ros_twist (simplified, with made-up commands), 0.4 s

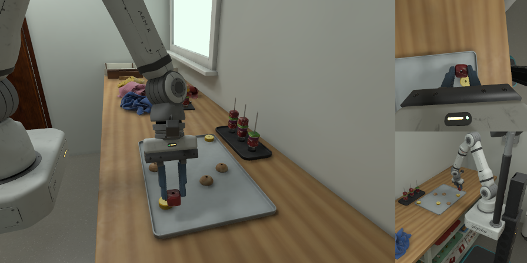R 430 -178 75, -3 -38 -93, -100 5 1, 30. Base. Camera 334 -575 412, 31 85 -42, 94 -33 4

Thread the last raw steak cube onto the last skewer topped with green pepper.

twist: {linear: {x: 0.199, y: 0.128, z: 0.094}, angular: {x: 0.00, y: 0.00, z: 0.92}}
gripper: {position: 0.027}
cmd_vel: {linear: {x: 0.000, y: 0.000}, angular: {z: 0.000}}
